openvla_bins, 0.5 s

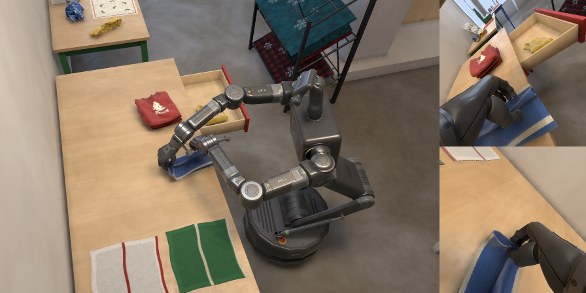R -243 95 1897, 2 59 81, -91 35 -23, 0, tips 17 43 122, 23 57 125, 4 54 124, -13 50 122, -28 52 110. L -88 25 1959, -7 60 80, 41 75 -53, 30, tips 15 -25 124, 21 -70 125, 4 -71 125, -13 -72 122, -28 -73 110. Base. Camera 2383, 6 -62 -78

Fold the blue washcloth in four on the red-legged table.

128 128 128 128 128 128 0 128 128 128 128 128 128 128 128 128 128 128 128 128 128 128 126 137 138 128 128 128 81 128 133 129 128 127 129 128 128 129 128 129 128 129 129 128 128 128 128
